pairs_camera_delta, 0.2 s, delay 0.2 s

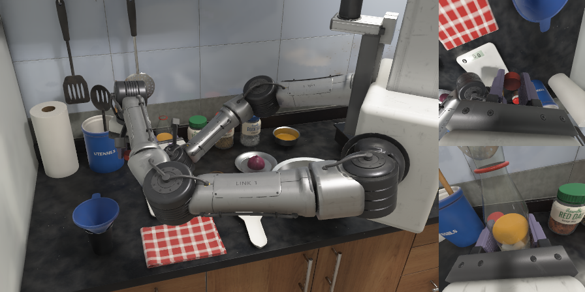R -181 -18 1397, -36 -41 84, 93 -19 30, 53. L -242 20 1139, -12 84 52, -96 -23 13, 28. Base. Camera 849, 1 -84 -54

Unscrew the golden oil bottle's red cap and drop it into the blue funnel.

R: position x=+4 y=-44 z=+83 rotation rx=-0.1 ry=+5.6 rz=+3.6 grip=-5 | L: position x=-41 y=+72 z=-62 rotation rx=-0.5 ry=+0.4 rz=+5.2 grip=-28 | base forward=+0 left=+0 turn_left=+0.0
